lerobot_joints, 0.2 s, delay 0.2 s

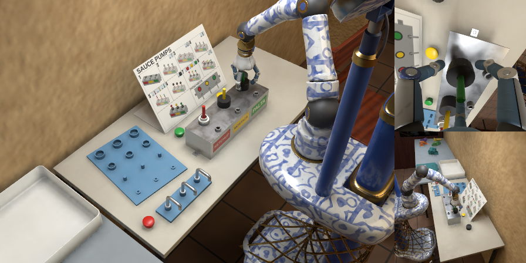R joints 45 36 32 106 -27 45 -165, 484 -163 936, 0 -1 -100, -97 25 -1, 66, tips 0 -41 146, 35 20 146, -35 21 147. Torso joints 579. Base. Camera -317 1070 2153, 45 -53 -72, -77 -64 -1
{"j1.pos": 45.2, "j2.pos": 36.1, "j3.pos": 31.6, "j4.pos": 106.2, "j5.pos": -26.6, "j6.pos": 44.8, "j7.pos": -164.9, "grip.pos": 46, "thumb_x.pos": 0.0, "thumb_y.pos": -41.4, "thumb_z.pos": 146.5, "index_x.pos": 35.1, "index_y.pos": 20.4, "index_z.pos": 146.5, "middle_x.pos": -35.4, "middle_y.pos": 20.7, "middle_z.pos": 146.9, "t1.pos": 579.2, "forward.pos": 0.0, "left.pos": 0.0, "turn_left.pos": 0.0}

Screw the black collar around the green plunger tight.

{"j1.pos": 45.8, "j2.pos": 36.3, "j3.pos": 32.4, "j4.pos": 106.3, "j5.pos": -27.3, "j6.pos": 44.9, "j7.pos": -165.0, "grip.pos": 42, "thumb_x.pos": 0.0, "thumb_y.pos": -36.4, "thumb_z.pos": 146.5, "index_x.pos": 31.1, "index_y.pos": 18.4, "index_z.pos": 146.5, "middle_x.pos": -30.4, "middle_y.pos": 17.7, "middle_z.pos": 146.9, "t1.pos": 579.1, "forward.pos": -0.1, "left.pos": 0.0, "turn_left.pos": 0.0}
